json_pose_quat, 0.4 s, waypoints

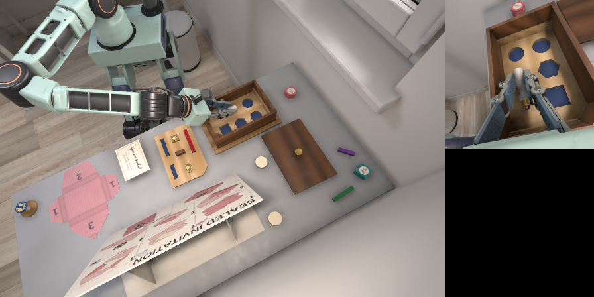R 363 372 41, -30 65 -70, 94 34 -8, 19. Base. Camera 810 380 748, -39 -5 -92, 10 99 -9
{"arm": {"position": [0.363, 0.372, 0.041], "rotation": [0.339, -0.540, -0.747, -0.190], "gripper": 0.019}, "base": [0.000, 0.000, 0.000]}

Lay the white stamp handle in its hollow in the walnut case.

{"arm": {"position": [0.363, 0.373, 0.039], "gripper": 0.010}}
